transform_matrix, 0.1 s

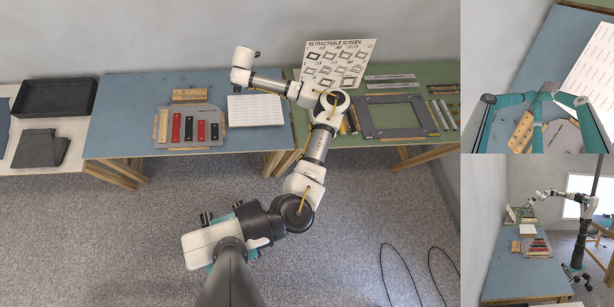R 760 -307 310, 54 -17 -82, -79 24 -57, 0, tips 0 -5 199, 1 3 199, -6 4 199. Base. Camera 31 -27 1135, 34 -10 -93, -30 -95 0
matrix: -0.289 -0.788 0.543 0.760 -0.957 0.235 -0.167 -0.307 0.004 -0.568 -0.823 0.310; gripper: 0.000; thumb: 0.000 -0.005 0.199; index: 0.001 0.003 0.199; middle: -0.006 0.004 0.199
base: 0.000 0.000 0.000

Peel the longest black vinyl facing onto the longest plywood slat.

matrix: -0.297 -0.787 0.541 0.782 -0.955 0.243 -0.171 -0.238 0.003 -0.567 -0.824 0.310; gripper: 0.031; thumb: 0.000 0.017 0.190; index: -0.023 -0.013 0.185; middle: 0.019 -0.011 0.186
